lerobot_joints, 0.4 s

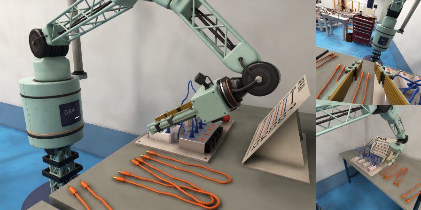R joints 7 68 63 -8 107 -14, 735 -130 938, -86 -4 -51, -11 99 10, 50. Torso joints 155. Base. Camera 1077 -735 1208, -48 83 -29, 87 50 0
{"j1.pos": 6.7, "j2.pos": 67.7, "j3.pos": 63.5, "j4.pos": -8.3, "j5.pos": 107.3, "j6.pos": -14.3, "grip.pos": 28, "t1.pos": 155.1, "forward.pos": 0.0, "left.pos": 0.0, "turn_left.pos": 0.0}

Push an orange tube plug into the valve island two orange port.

{"j1.pos": 8.2, "j2.pos": 70.5, "j3.pos": 65.0, "j4.pos": -7.9, "j5.pos": 105.0, "j6.pos": -6.3, "grip.pos": 28, "t1.pos": 154.9, "forward.pos": 0.0, "left.pos": 0.2, "turn_left.pos": 0.0}
